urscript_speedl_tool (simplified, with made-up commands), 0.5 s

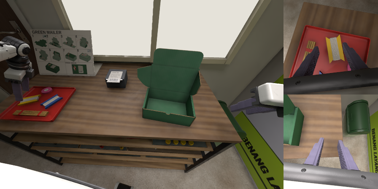R 364 310 232, 9 89 44, 98 0 -21, 40. L -629 392 397, -46 87 -17, -32 1 95, 68. Base. Camera 461, 0 71 71, 100 0 0

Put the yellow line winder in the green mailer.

right: speedl(in_tool([0.000, 0.000, 0.000, 0.00, 0.00, 0.00]), a=5)
right: rq_move(175)
left: speedl(in_tool([0.010, 0.008, 0.019, 0.05, 0.00, -0.08]), a=5)
left: rq_move(120)
set_base([0.000, 0.000, 0.000])
